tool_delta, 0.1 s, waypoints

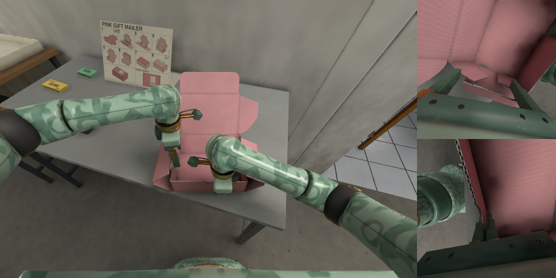R 39 541 216, 0 100 -3, 1 3 100, 3. L -112 476 329, -1 100 1, 16 1 -99, 110. Base. Head 0 52. Camera 1357, 0 79 62, 100 0 0

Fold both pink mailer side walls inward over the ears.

R500500500500500500498 L492504501499500515500 B501500500 E498500
